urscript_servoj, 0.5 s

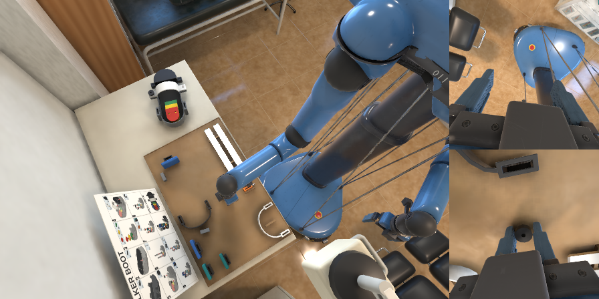R joints 16 0 95 0 -95 5, 420 -314 23, 0 0 -100, -36 -93 0, 30. L joints 0 -46 140 0 -95 0, 166 216 104, 0 0 -100, 0 -100 0, 94. Torso joints 755. Base. Camera 563 -199 1121, -26 -22 -94, -63 78 -1
servoj([0.2834, -0.0072, 1.6643, 0.0043, -1.6587, 0.0829]) # right
rq_move(174) # right
servoj([0.0022, -0.7993, 2.4505, 0.0001, -1.6515, -0.0022]) # left
rq_move(0) # left
set_torso([0.755])
set_base([0.000, 0.000, 0.0000])

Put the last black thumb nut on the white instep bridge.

servoj([0.2833, -0.0076, 1.6992, 0.0043, -1.6933, 0.0831]) # right
rq_move(255) # right
servoj([0.0040, -0.7996, 2.4505, 0.0002, -1.6510, -0.0040]) # left
set_base([0.000, 0.000, 0.0003])
